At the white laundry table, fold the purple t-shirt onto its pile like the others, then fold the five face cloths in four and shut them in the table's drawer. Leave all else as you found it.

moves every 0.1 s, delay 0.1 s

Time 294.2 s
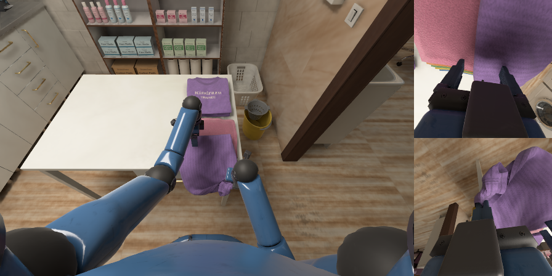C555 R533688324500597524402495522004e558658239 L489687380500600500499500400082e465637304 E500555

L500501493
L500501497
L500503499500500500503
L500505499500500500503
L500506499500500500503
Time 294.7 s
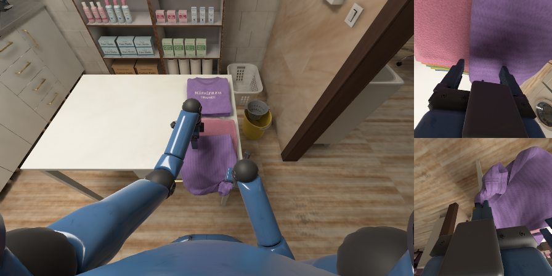C555 R533688324500597524402495522004e558658239 L489689378500600500499500400082e465638302 E500555

L500505500500500500503
L499504500
hold
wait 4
L500501499
L500502499
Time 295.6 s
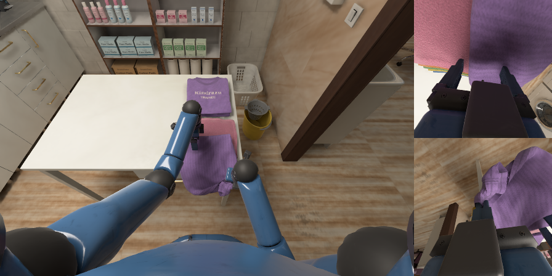C555 R533688324500597524402495522004e558658239 L488690378500600500499500400085e464638302 E500555

L500502500
hold
hold
hold
L500501500
L500502500
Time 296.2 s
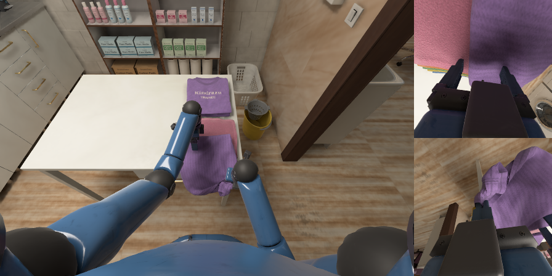C555 R533688324500597524402495522004e558658239 L488691378500600500499500400085e464638302 E500555

L500502500
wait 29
L500501500500500500488
hold
hold
hold
hold
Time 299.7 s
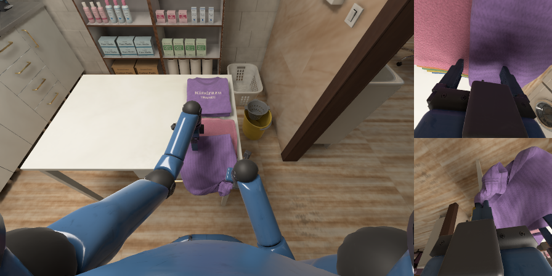C555 R533688324500597524402495522004e558658239 L489691378500600499499499400077e465638302 E500555

hold
L500501500501500500490
hold
L500501501500500500497
hold
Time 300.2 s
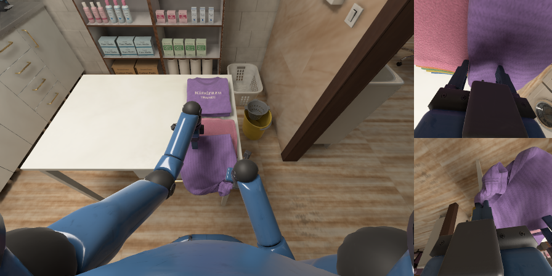C555 R533688324500597524402495522004e558658239 L489691378500600500499500400061e465638302 E500555

hold
L500500501501500500492
hold
L500501500501500500497
hold
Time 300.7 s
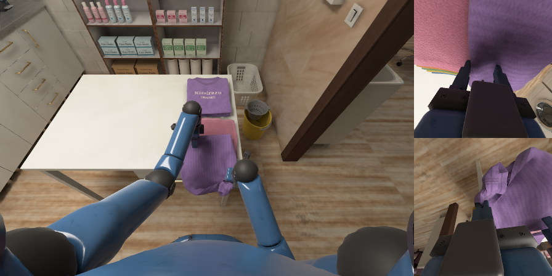C555 R533688324500597524402495522004e558658239 L489691378500600500498500400051e464638302 E500555

hold
L500501501500500500491
hold
hold
hold
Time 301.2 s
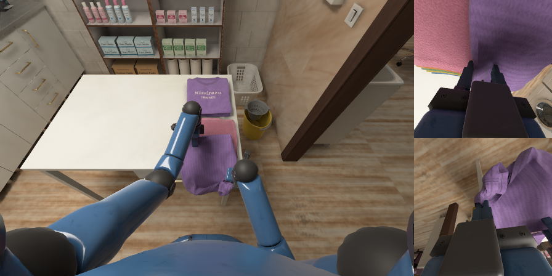C555 R533688324500597524402495522004e558658239 L489691378500600500498500400042e465638302 E500555

L500501500501500500490
hold
L500501500500500500497
hold
hold
